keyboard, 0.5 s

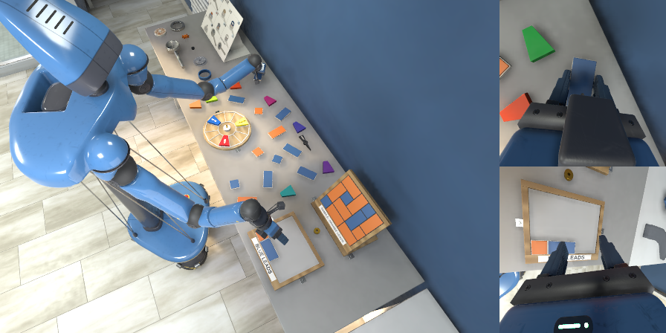R 90 1170 379, 48 87 -13, 59 -43 -68, 59. L 28 1297 1439, 11 83 55, 98 0 -20, 46. Base. Camera 2178, -2 86 51, 100 2 0

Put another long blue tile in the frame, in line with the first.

L> d4 r23 s109 e15 x10
